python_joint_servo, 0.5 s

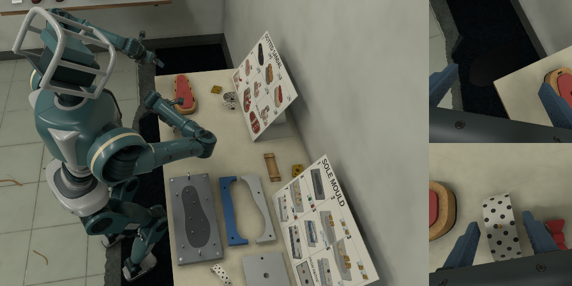R joints 67 10 -93 105 -142 104 114, 422 -2 45, 49 -19 -85, -36 -93 0, 58. L joints 103 65 -121 115 -131 65 87, 507 354 109, 53 24 -81, 40 -92 -1, 110. Torso joints 378. Base. Camera -135 -856 1251, 40 45 -80, 77 -64 2
right.servo_j([1.175, 0.171, -1.627, 1.839, -2.480, 1.808, 1.995])
right.gripper.move(0.058)
left.servo_j([1.805, 1.137, -2.108, 2.004, -2.281, 1.130, 1.519])
left.gripper.move(0.110)
torso.move(0.378)
base.move(0.000, 0.000, 0.000)

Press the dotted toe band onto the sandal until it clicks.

right.servo_j([1.179, 0.172, -1.627, 1.842, -2.475, 1.807, 1.996])
right.gripper.move(0.029)
left.servo_j([1.807, 1.138, -2.107, 2.004, -2.278, 1.132, 1.516])
torso.move(0.377)
